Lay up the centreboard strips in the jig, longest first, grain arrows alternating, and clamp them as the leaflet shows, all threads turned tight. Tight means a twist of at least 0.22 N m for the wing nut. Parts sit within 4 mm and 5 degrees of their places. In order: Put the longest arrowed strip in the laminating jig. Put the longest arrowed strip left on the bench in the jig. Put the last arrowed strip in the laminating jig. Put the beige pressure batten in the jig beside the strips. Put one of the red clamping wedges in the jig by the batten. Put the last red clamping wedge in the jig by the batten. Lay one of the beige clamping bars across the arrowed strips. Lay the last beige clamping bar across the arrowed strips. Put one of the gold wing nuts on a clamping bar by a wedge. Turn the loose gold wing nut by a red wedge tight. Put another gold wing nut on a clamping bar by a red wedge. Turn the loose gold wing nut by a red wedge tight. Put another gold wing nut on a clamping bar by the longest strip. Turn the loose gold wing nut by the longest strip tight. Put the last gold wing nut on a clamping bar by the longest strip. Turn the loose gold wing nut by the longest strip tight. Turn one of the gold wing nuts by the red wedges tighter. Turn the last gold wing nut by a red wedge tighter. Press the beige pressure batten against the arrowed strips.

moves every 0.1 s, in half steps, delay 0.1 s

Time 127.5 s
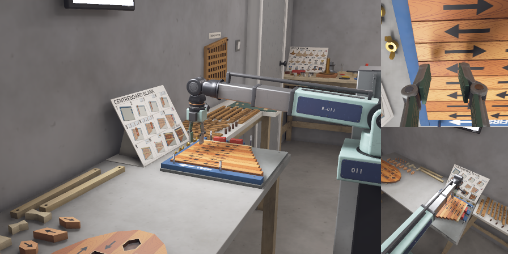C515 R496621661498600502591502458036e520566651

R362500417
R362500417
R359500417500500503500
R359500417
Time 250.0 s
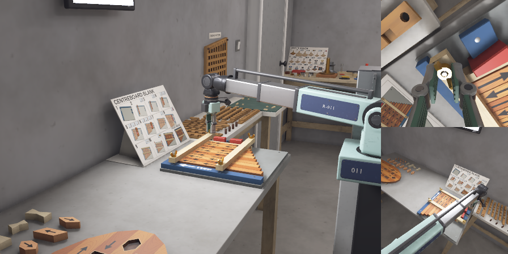C515 R520624714500600500546500411017e538568697

R500500500500566500500
R500500500500556500500
R500500500500542500500
R500500500500496500500
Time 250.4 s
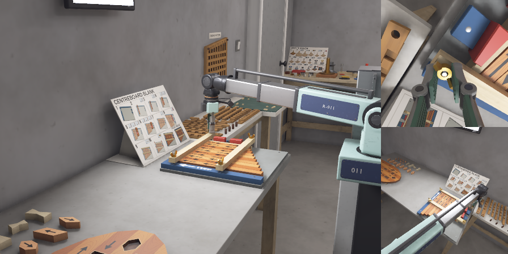C515 R520624714500600500516500401018e538568698

hold
hold
hold
hold
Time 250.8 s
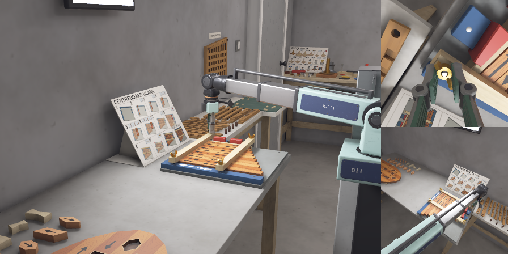C515 R520624714500600500522500403017e538568698

R500500500500500500540
R500500500500502500540
R500500500500502500540
R500500500500500500540
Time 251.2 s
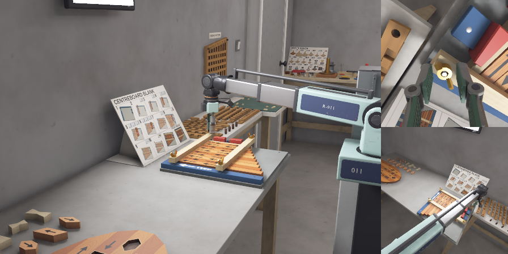C515 R520624714500600500522500402054e538568698

R500500500500500500540
R500500500500500500527
hold
hold
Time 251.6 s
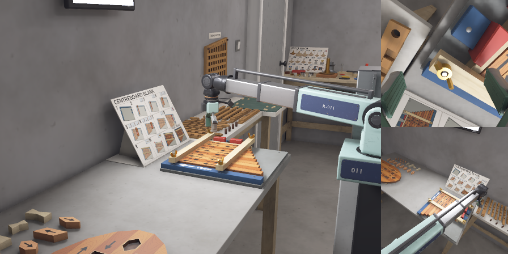C515 R520624714500600500522500402096e538568698

R500498500
R500480500
R500456500
R504422495
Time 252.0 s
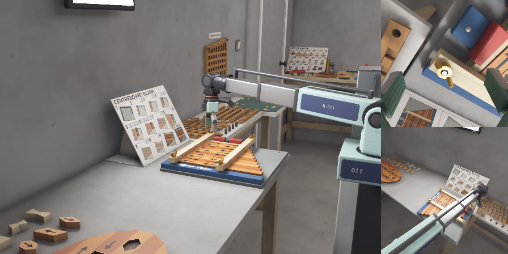C515 R520621714500600500522500402096e538565698

R509394492
R526380477
R543382463
R564402443
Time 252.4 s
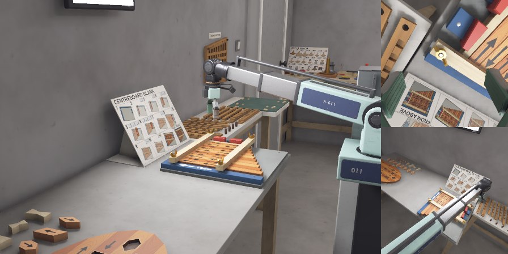C515 R523602711500600500522500402096e542549695

R578424429
R578452429
R566472440
R543488463
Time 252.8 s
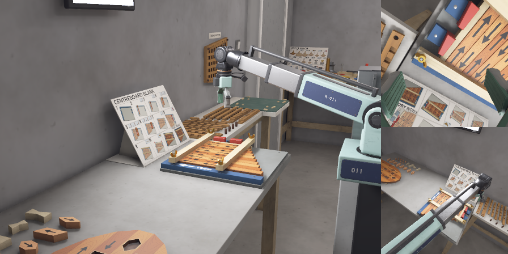C515 R536592700500600500522500402096e554541684

R522496482
R508500493
hold
hold
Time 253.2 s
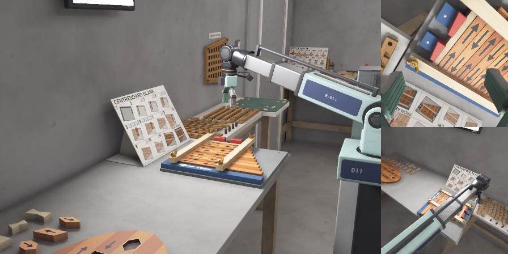C515 R539591697500600500522500402096e557540681

R507508495500484500460
R513516490501466498460
R520522488503452497460
R523524485501446496460
R524526486501444496460
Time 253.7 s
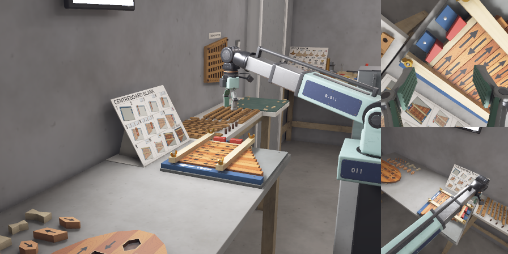C515 R541594696501600501540500408056e559543679

R525526484503444497460
R524526483503442497464
R524526483504442495500
R523526485504442495500
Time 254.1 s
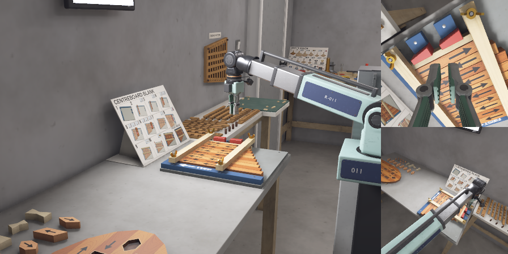C515 R545598693503600503568500427000e562547675

R523526485505444497500
R523526485504444498500
R524526483504444498500
R524526486504442498500
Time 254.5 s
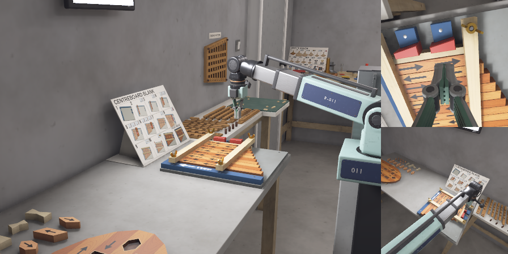C515 R549603691503600506588500453000e566551670

R525526484504442498500
R524526486504442498500
R523526485506444499500
R523528485506444499500
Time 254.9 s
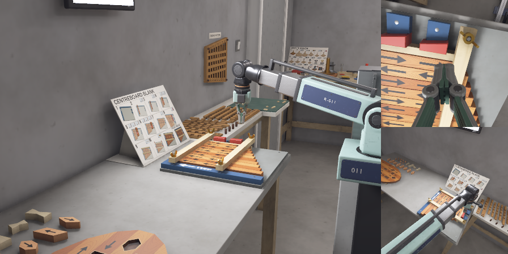C515 R553607688501600510599500486000e572555666

R524528483504444501500
R524528483504442501500
R524526483504442501500
R523526485504442501500
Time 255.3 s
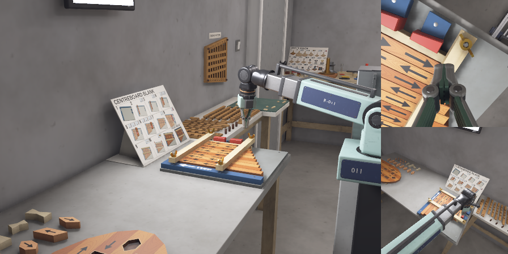C515 R557612685497599512598500519000e578560662

R523528485504442501500
R523528485504442501500
R524528483503444503500
R524528483503444503500
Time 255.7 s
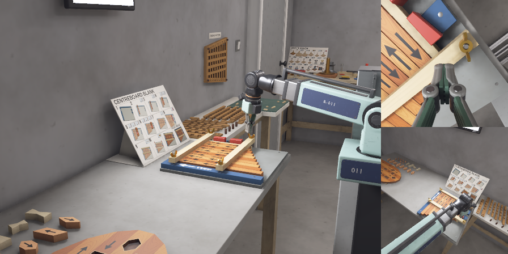C515 R561617683492599513586500551000e585564658

R524530483505444504500
R522530482505442504500
R521532484505444504500
R520542485502448504500
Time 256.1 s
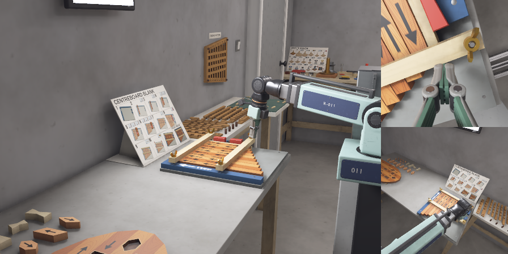C515 R565622680486598512564500577000e592569656

R517552488500454503500
R512558492500470503500
R507558495
R503540497
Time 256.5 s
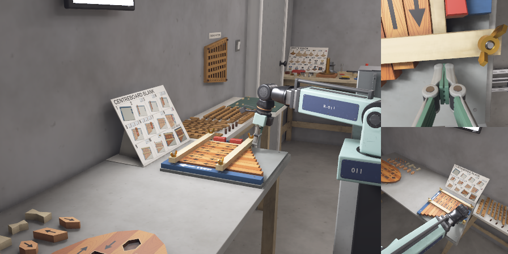C515 R567630678482598508544500590000e596576655

hold
R500506500
hold
hold
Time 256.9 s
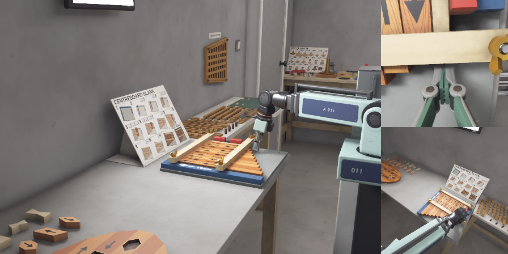C515 R568634678482598508543500590000e596578655

R499500502
R495500503
R491500505
R489500507
R489500507
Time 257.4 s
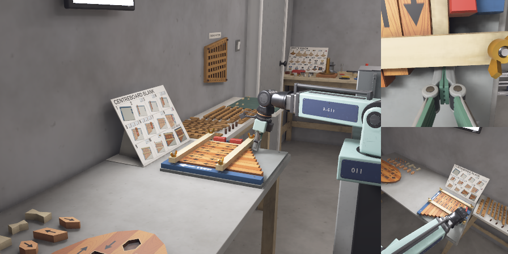C515 R567634678482598508543500590000e594578656

R491500505
R492500504
R493500502
hold
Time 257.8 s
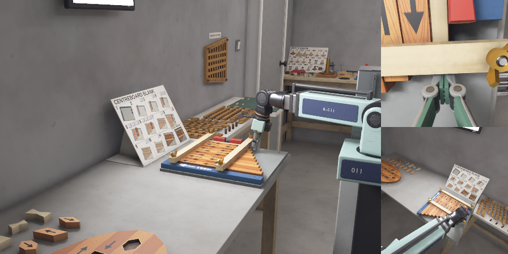C515 R566634679482598508543500590000e593578657

hold
R505492497500498500500
R515480491
R522456489498500496500
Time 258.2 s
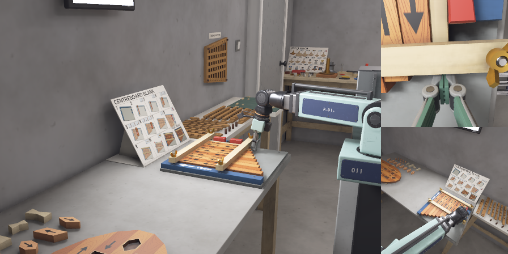C515 R566634679482598508543500590000e594577656

R520436491496500492500
R512418494493500487500
R508414496493500484500
R505424497494500485500
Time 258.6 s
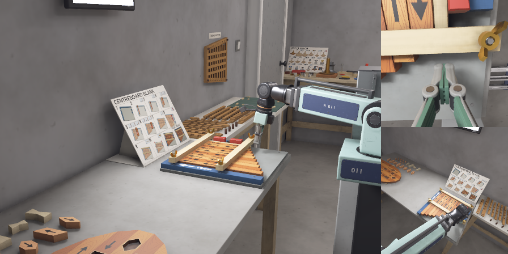C515 R569623677487599506543500590000e593567657

R505442497496500489500
R504466498
hold
hold
